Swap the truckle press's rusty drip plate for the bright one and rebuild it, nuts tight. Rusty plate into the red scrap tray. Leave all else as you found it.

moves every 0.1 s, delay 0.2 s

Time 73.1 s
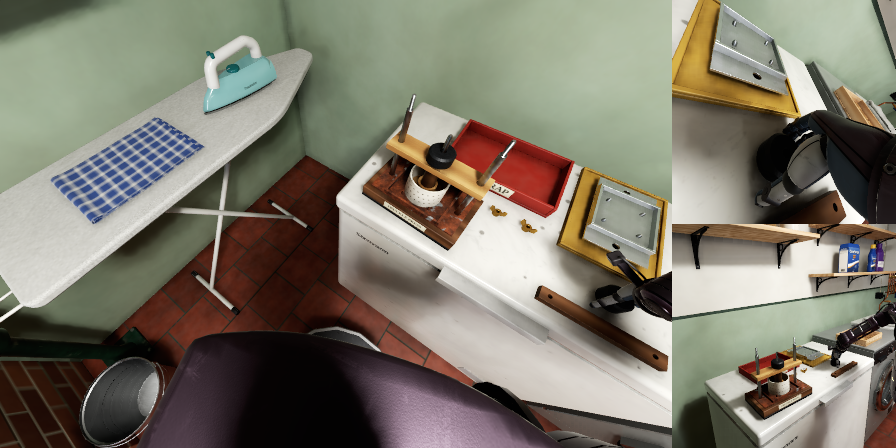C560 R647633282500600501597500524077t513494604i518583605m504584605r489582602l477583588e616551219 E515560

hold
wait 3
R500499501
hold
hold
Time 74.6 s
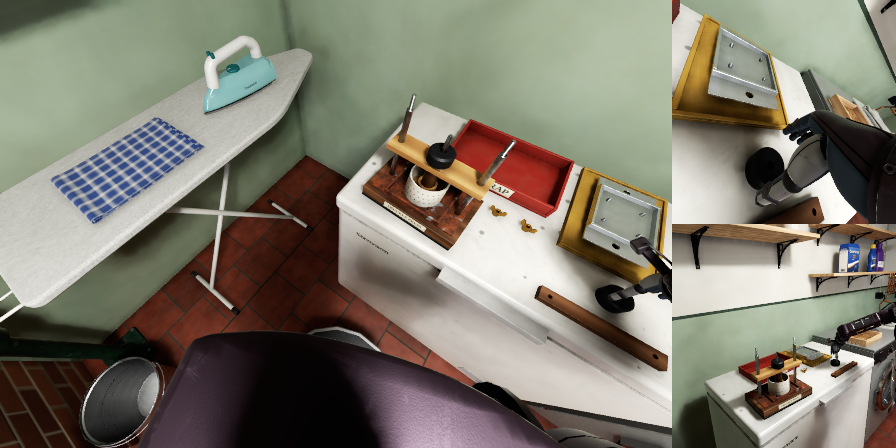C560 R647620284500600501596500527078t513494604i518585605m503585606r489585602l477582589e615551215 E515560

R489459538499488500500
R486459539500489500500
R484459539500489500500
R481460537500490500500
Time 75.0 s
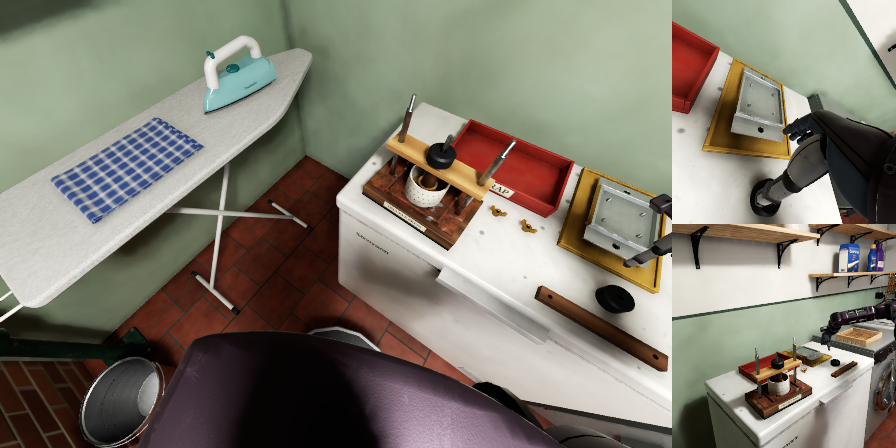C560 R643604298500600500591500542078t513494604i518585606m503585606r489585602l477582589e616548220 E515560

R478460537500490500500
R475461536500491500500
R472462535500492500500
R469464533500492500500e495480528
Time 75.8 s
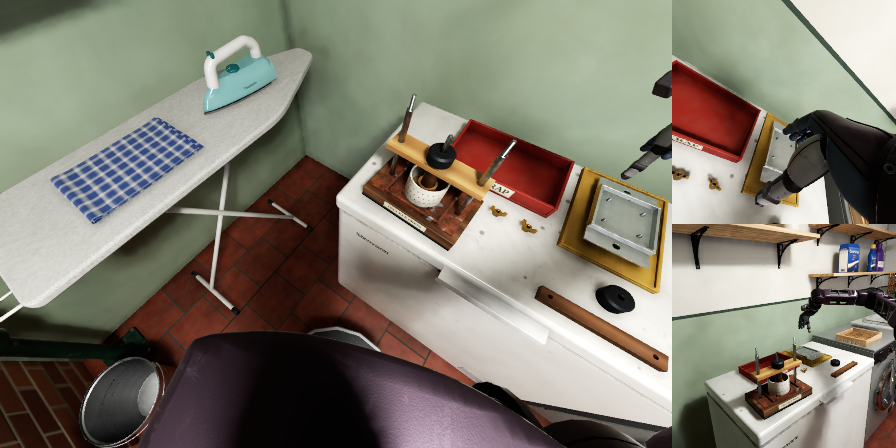C560 R623573327500600500577500563078t513494604i518585606m503585606r489585602l477582589e615536243 E515560

R455474524500494500500e482468524
R451478522500495500500e479470525
R449483520500495500500e478472524
R445490517500496500500e478478524
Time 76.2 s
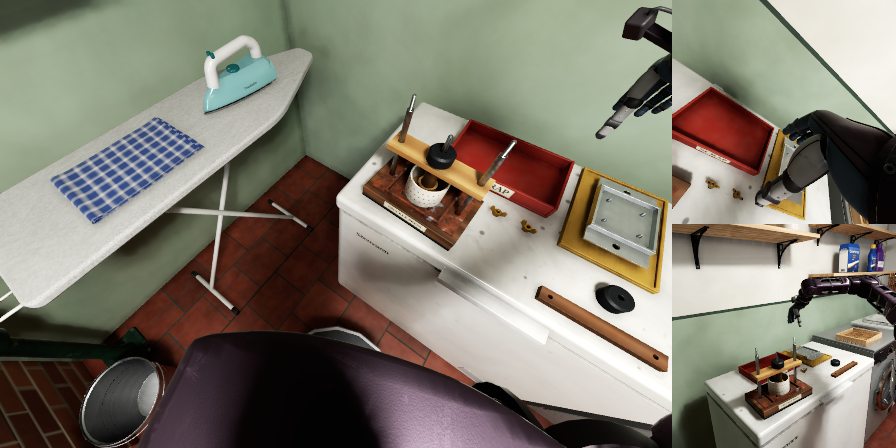C560 R607562337500600500572500570078t513494604i518585606m503585606r489585602l477582589e608521253 E515560

R443498514500496500500e477481523
R444508511500496500500e477483522
R446515508500497501500e477488523
R449523506500498501500e480496524
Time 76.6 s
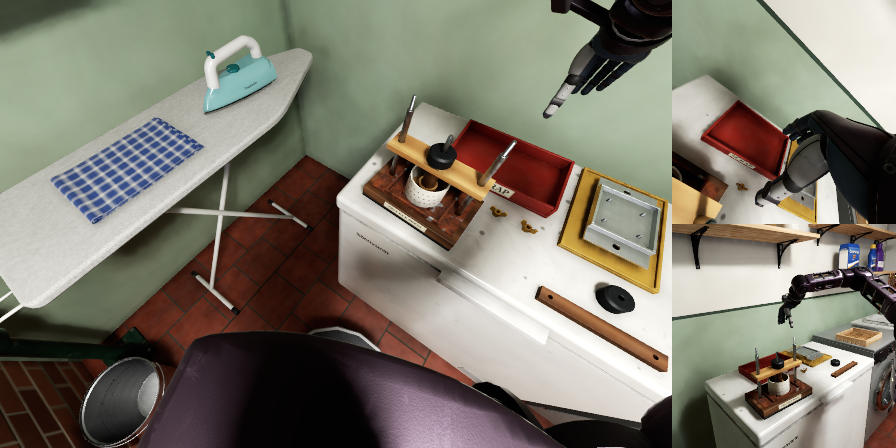C560 R585560344500600500568500574078t513494604i518585606m503585606r489585602l477582589e599511263 E515560

R452530504500498500500
R456534503
R461536502500499500500
R470530501
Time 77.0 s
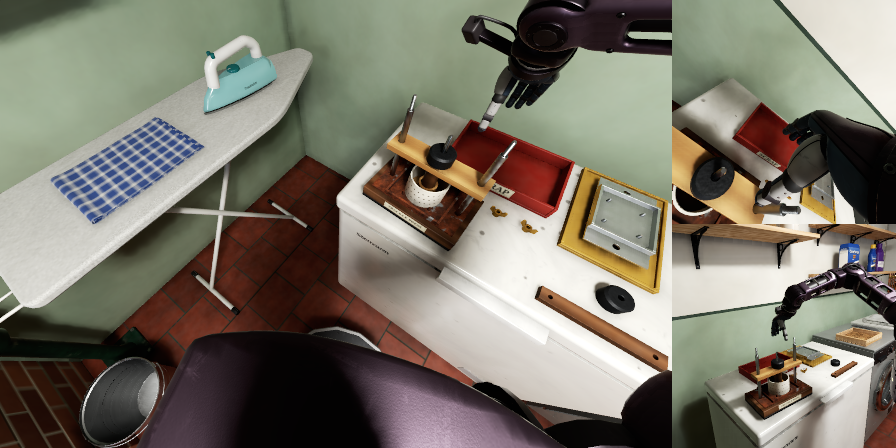C560 R565570346500600500565500576078t513494604i518585606m503585606r489585602l477582589e590509273 E515560

R479522500
R489511500
hold
hold
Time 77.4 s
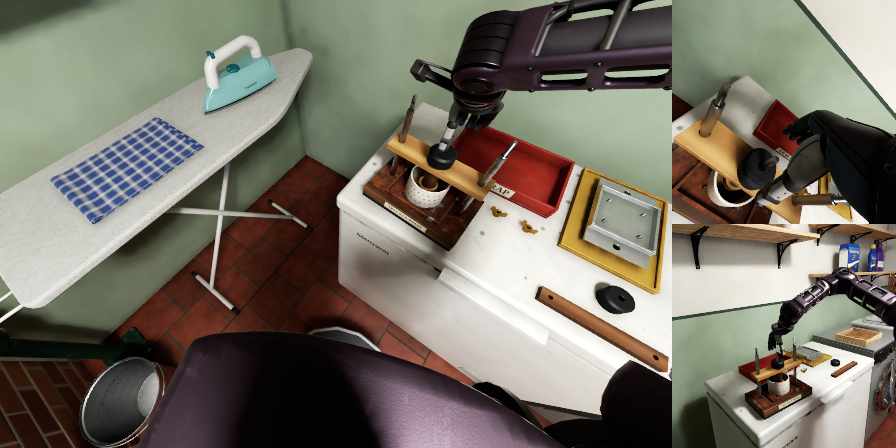C560 R555581346500600499565500576078t513494604i518585606m503585606r489585602l477582589e584513282 E515560

R499499499
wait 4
R498499499
hold
hold
hold
R499509498
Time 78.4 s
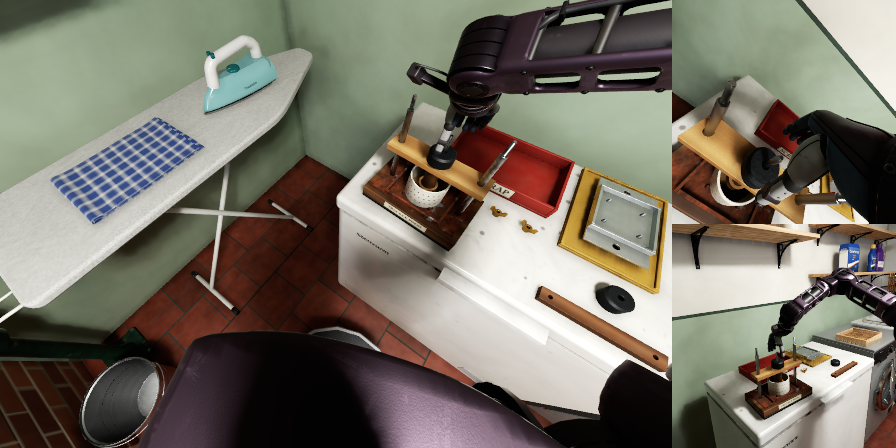C560 R554581347500600500565500576078t513494604i518585606m503585606r489585602l477582589e583513283 E515560

R499518498e500506504
R499525498e500510506
R499525499e499511507
R498521499
R499515499501499500500
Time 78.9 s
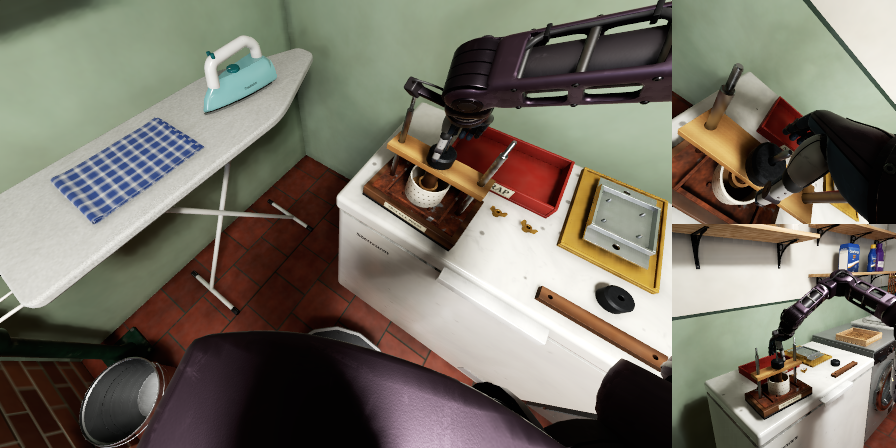C560 R554587346500600500565500576078t513494604i518585606m503585606r489585602l477582589e583516284 E515560

R499507499
R499502499
hold
Rt500507500i500495500m500495500r500494500l500494503
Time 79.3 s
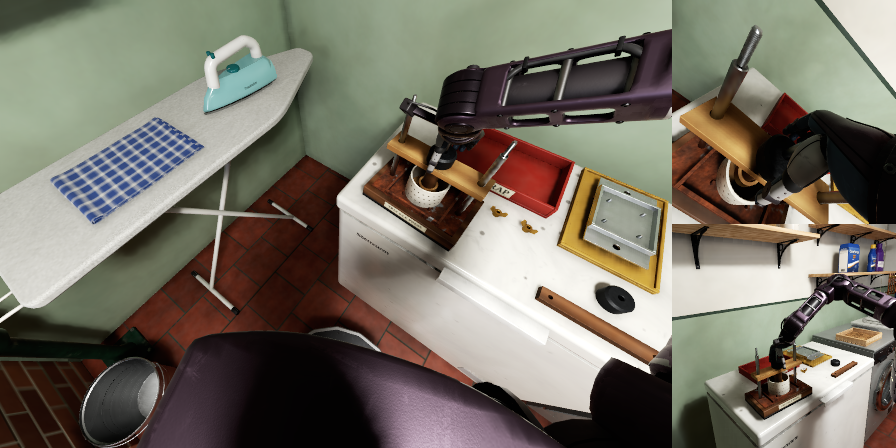C560 R554594346500600500564500577078t513494604i518585606m503585606r489585602l477582589e584519286 E515560

Rt500513500i500489500m500489500r500488500l500488503
Ri500489500m500489500r500488500l500488502
Rt500511500i500490500m500489500r500488500l500490500
Rt500511500i500490500m500488500r500489500
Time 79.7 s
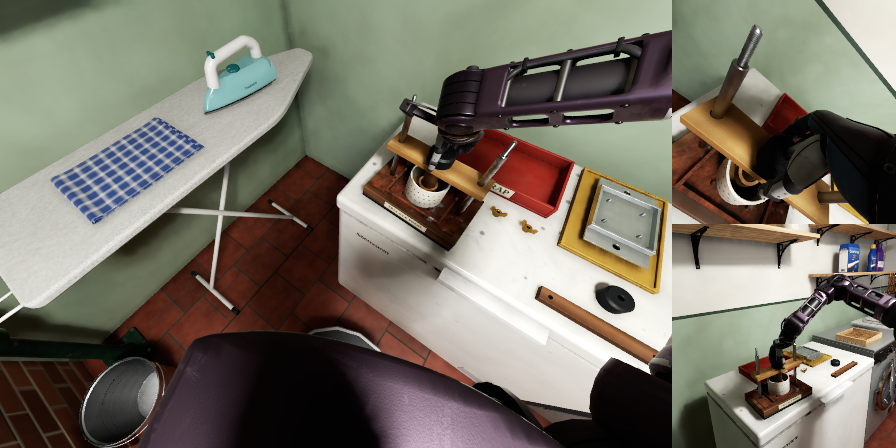C560 R554594346500600500564500577062t513503605i518577606m503578606r489577602l477572592e584519286 E515560

Rt500506500i500490500m500490500r500495500l499499499
Rt501513499i499497500m500499499r500499500l500504500
Rt502531493i499489498m500496498
Rt504546484i499481496m501491497
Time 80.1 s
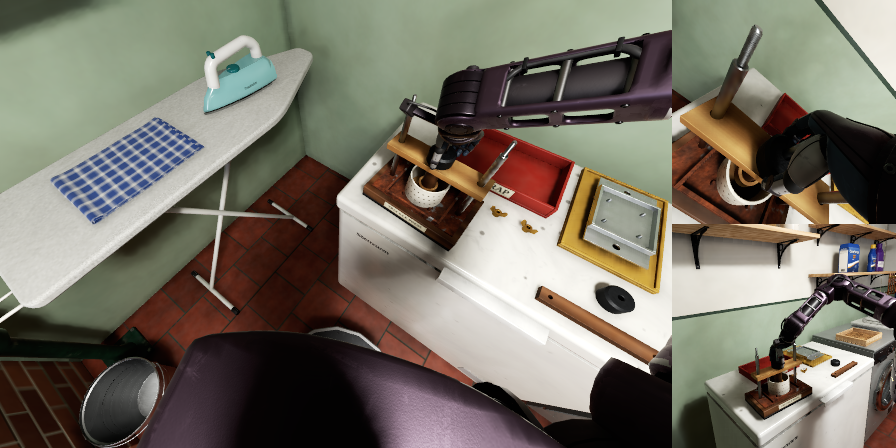C560 R554594346500600500564500577049t513507605i518569606m503569606r489566602l477566592e584519286 E515560

Ri500477495m501487497
R499498500t504543482i500472494m501483496r500497500l500497500
R499493500t504542483m500482496
R499487500
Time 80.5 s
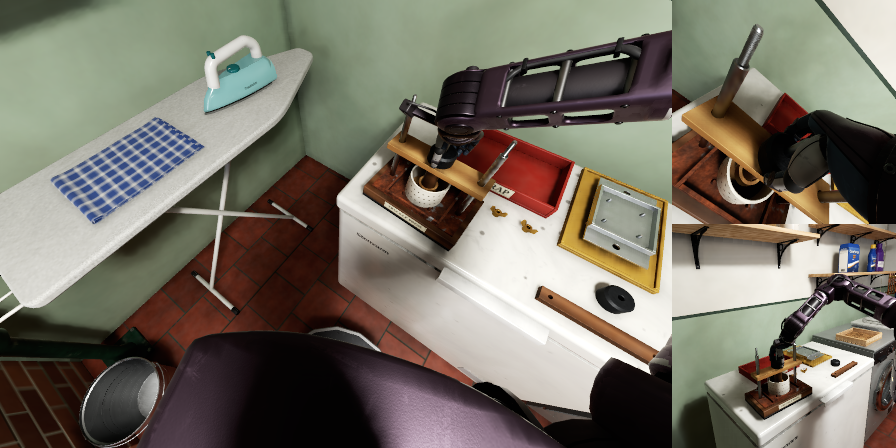C560 R554594346500600500564500577047t513513604i518572605m503572605r489568602l477570592e584519286 E515560

R499477500
R499470500t504541484i499474495m500483497
R499464500t504539486i499475496m501484497
R499465499t503538487i499476496e498482490
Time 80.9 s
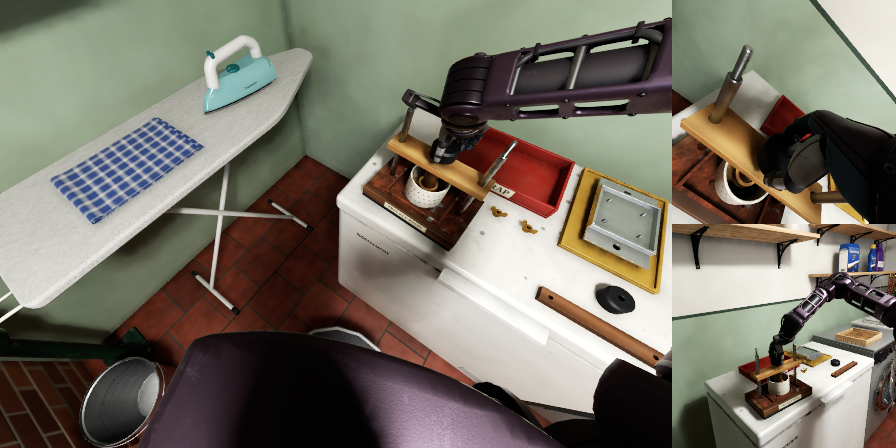C560 R554589346499600500564500577047t513512605i518572605m503572605r489565602l477567592e584517284 E515560

R499470499t503536487m501485497e497484492
R498477499t503536488i499477496m500485497
R498485499
hold
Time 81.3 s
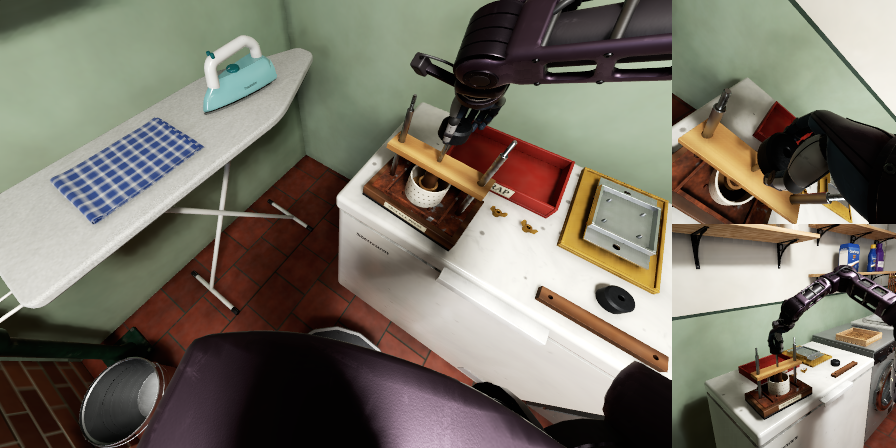C560 R554577346500600500564500577047t513512605i518572605m504572605r489565602l477567592e584511281 E515560

Rt503535488
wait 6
R508492501500501500500
R520487502500502500500
R536484502500503500500
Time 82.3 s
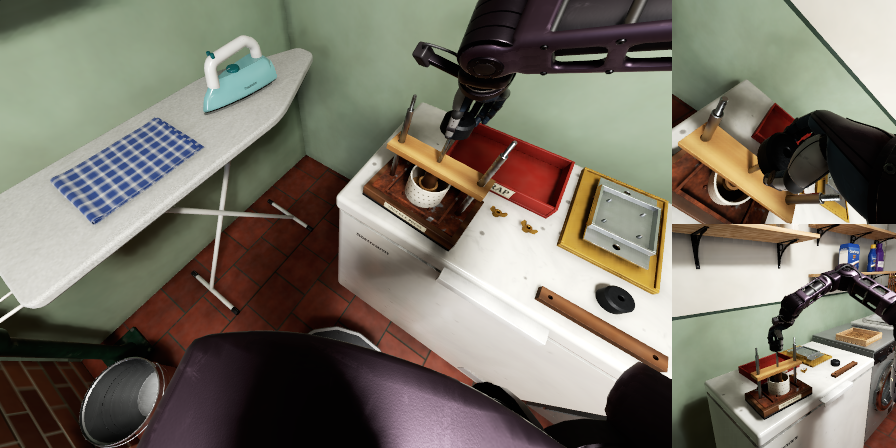C560 R554575346500600500564500577047t513512605i518572605m504572605r489565602l477567592e583510280 E515560

R548487501500504500500e521503481
R556491498500504500500e523505478
R557495494500505499500e523507477
R555500489500505499500e524510476
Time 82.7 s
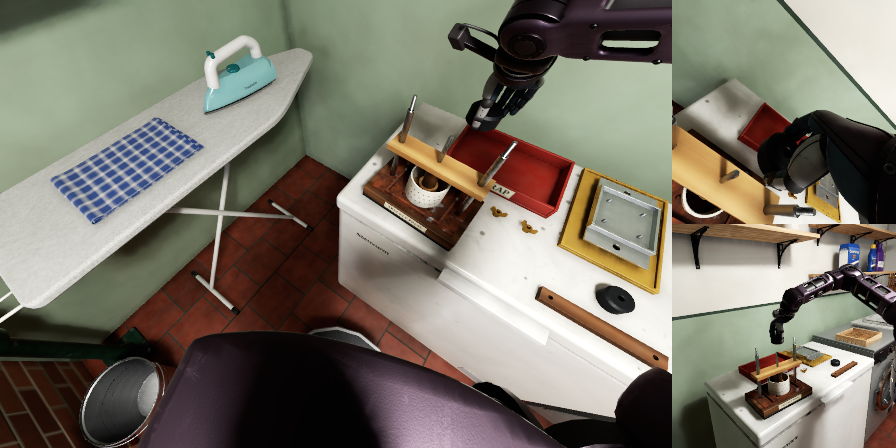C560 R567570347499600500567501574047t513512605i518572605m504572605r489565602l477567592e590510274 E515560

R554504485501505499500e524512475
R553508481501506500500e523513473
R552511477500507500500e522515472
R548514474500506499500e523522471
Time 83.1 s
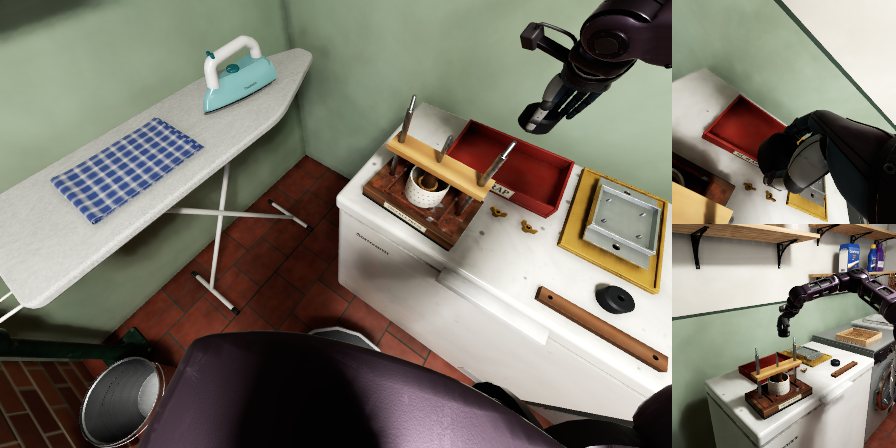C560 R593571343500600500572500569047t513512605i518572605m504572605r489565602l477567592e601515262 E515560

R546517471500506499500e523527470
R543520468500507499500e520525468
R541521466500508500500e517525468
R537523464500508500500e515527467
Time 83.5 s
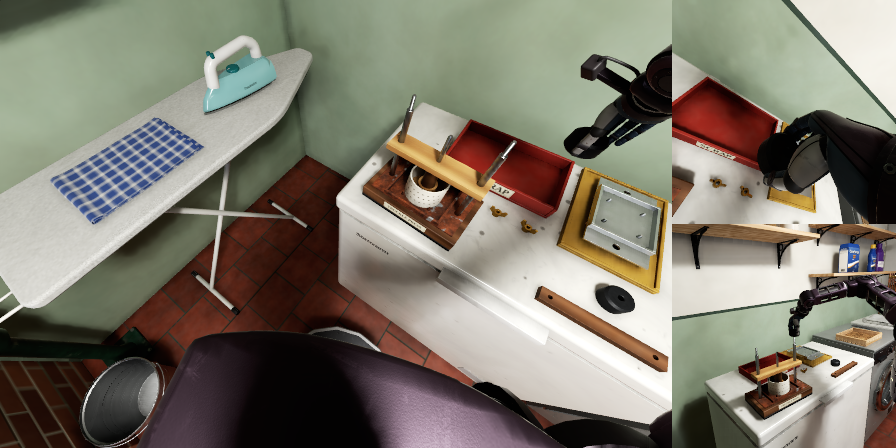C560 R611577334500600500578500563047t513512605i518572605m504572605r489565602l477567592e608522253 E515560

R534525462500508500500e513529466
R531528460500509499500e510529466
R529528460500509499500
R526530459500509500500
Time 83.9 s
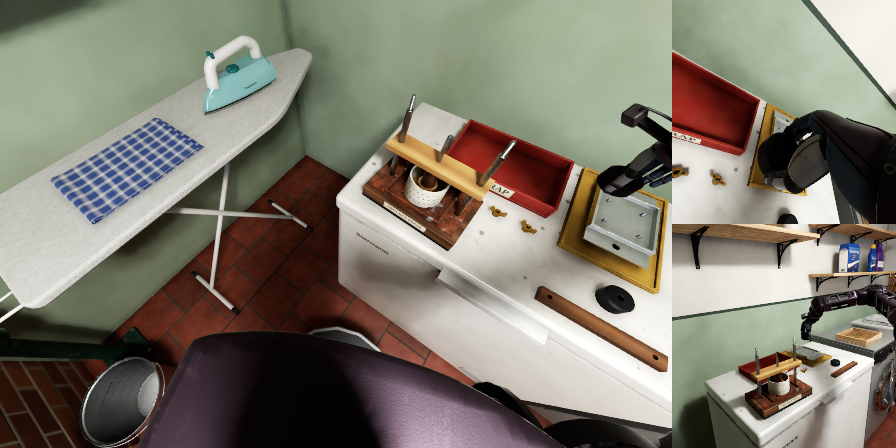C560 R627587321499600500584501554047t513512605i518572605m504572605r489565602l477567592e614533240 E515560

R523531458500509500500
R519533457500510500500
R517534458500510499500
R514535458499511500500
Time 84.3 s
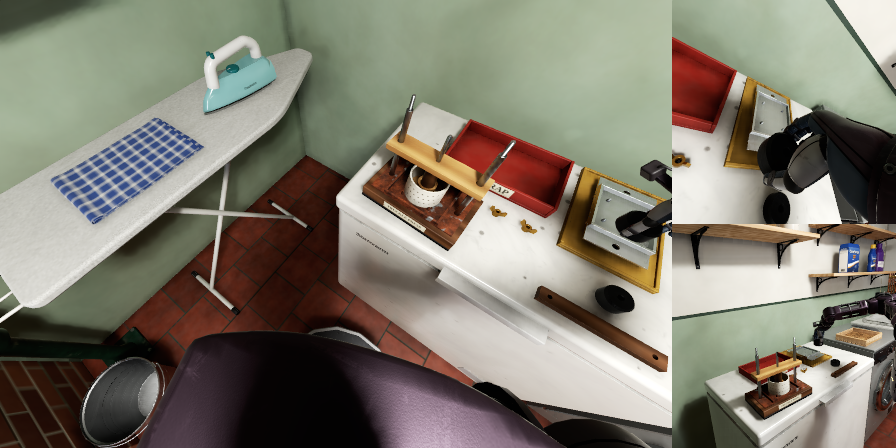C560 R638600304499600500590500543047t513512605i518572605m504572605r489565602l477567592e616543227 E515560

R510534460499510500500
R506528468500509500500
R503519478500506499500
R501509489
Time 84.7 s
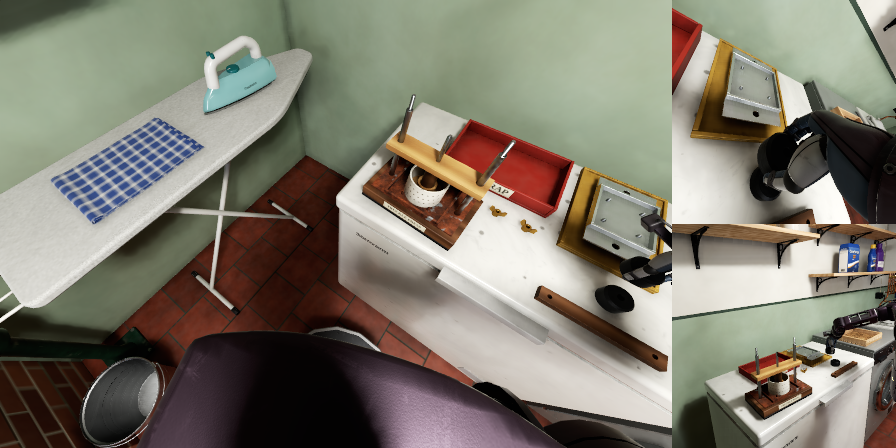C560 R645615288499600500595501530047t513512605i518572605m504572605r489565602l477567592e615549216 E515560

R499502496500501500500
hold
hold
hold
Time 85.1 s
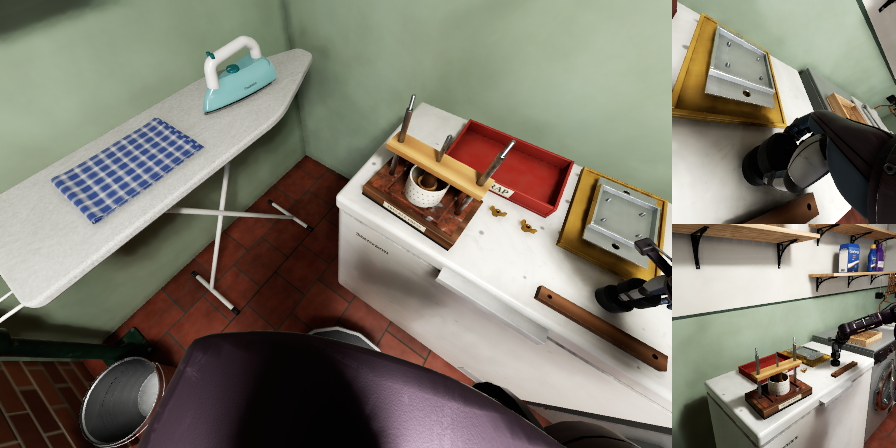C560 R646621282500600500597500525047t513512605i518572605m504572605r489565602l477567592e615551213 E515560

hold
hold
R499497501
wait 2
R499498501
hold
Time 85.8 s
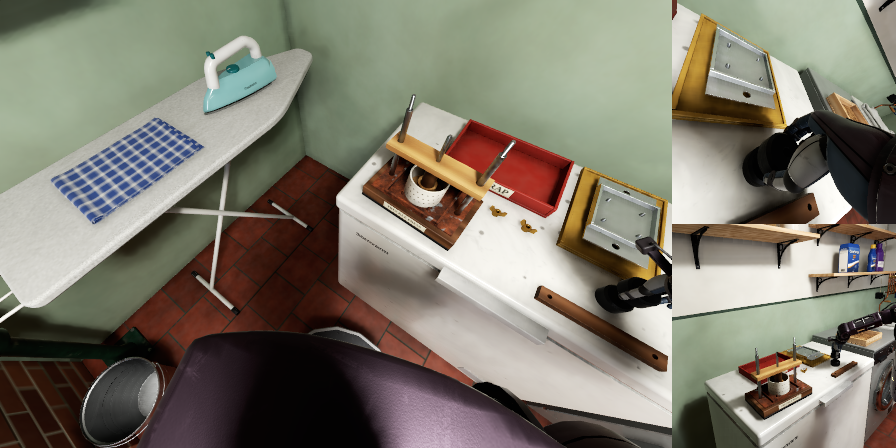C560 R646620282500600500597500524047t513512605i518572605m504572605r489565602l477567592e615551213 E515560

hold
R498504498
R498510498500501499500
R498512498
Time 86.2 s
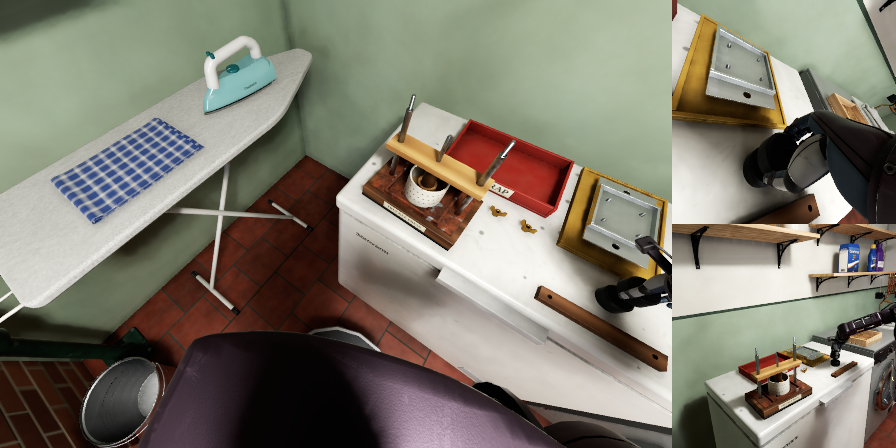C560 R646621283500600500597500524047t513512605i518572605m504572605r489565602l477567592e615551213 E515560

R499510499t502528493i499482498m500489498
R499505500t501510499i500494500m500496500
Rt500499500i500501500m500501500r500501500l500501500
Rt500497500i500503500m500503500r500504500l500504500
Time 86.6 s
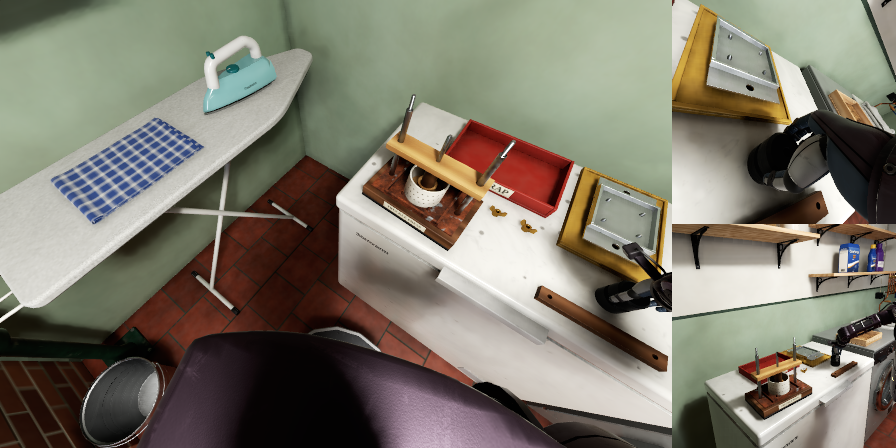C560 R646626282500600500597500524047t513512605i518572605m503572605r489565602l477567592e615551215 E515560

Rt500495500i500505500m500505500r500506500l500506500
Rt500481498i500516498m500516499r500516500l500514497
Rt500484499i500512500m500512500l500512497
Rt500490500i499505500m500505500
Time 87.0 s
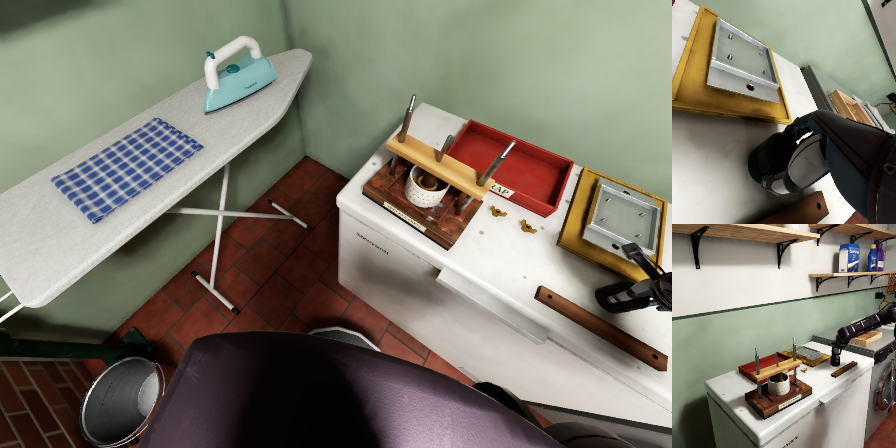C560 R646626282500600500597500524056t513508605i518576605m503576606r489569602l477572592e616551216 E515560

Rt500499500i499496501m500496500r500504500
Rt500502501
Rt500502500
hold
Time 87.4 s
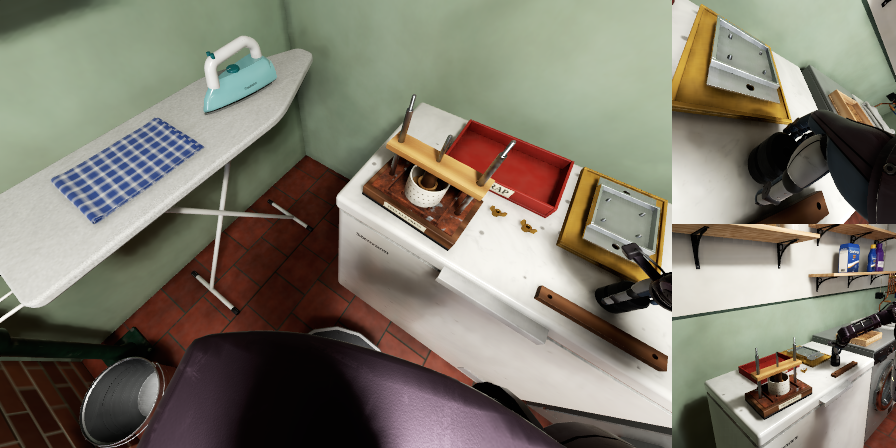C560 R646626282500600500597500524076t513495604i518584605m503584606r489582602l477582589e616551216 E515560

hold
R499489500t500498500i500502500m500503500r500503500l500502499
R499477500t500496500i500504500m500504500r500504500l500503498
R499467501500498500500
R500462503500496500500
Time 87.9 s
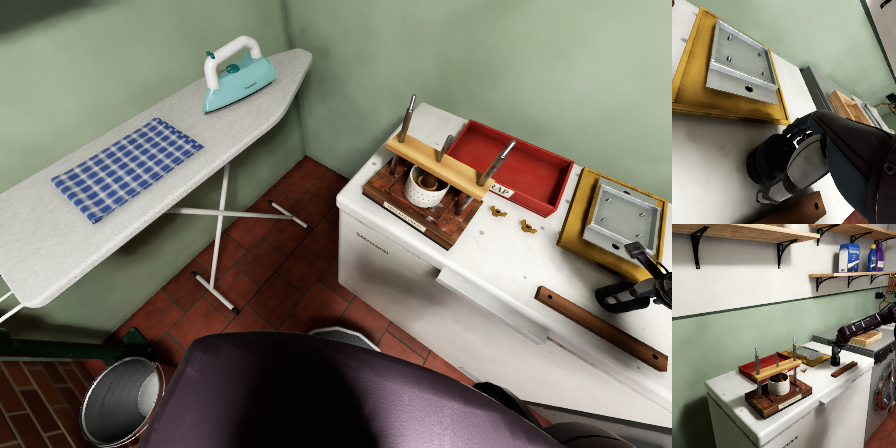C560 R646623282500600500597500524076t513495604i517584606m503583606r489584603l477583588e615551215 E515560

R502454508500493500500
R504448514500491500500
R505445520499490500500
R505445524499490500500
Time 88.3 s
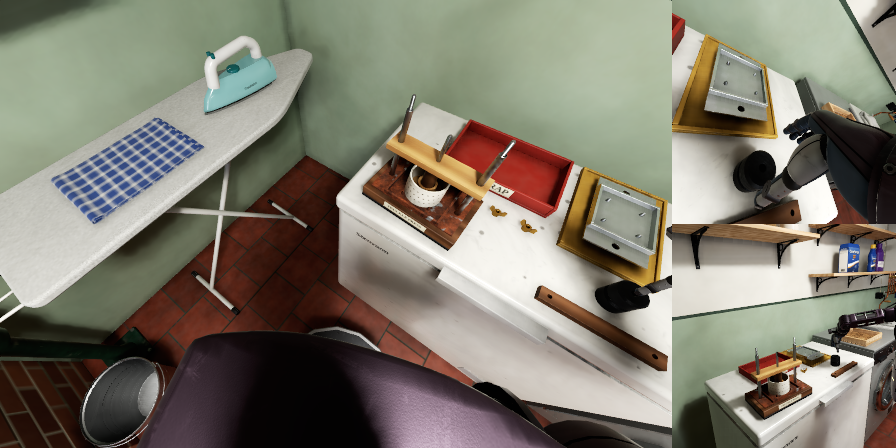C560 R647607284500600501595500530081t513492604i518586605m503586605r489586602l477583588e614551210 E515560

R504446527500490500500
R501447529500490500500
R498448530500491500500
R495448531500491500500
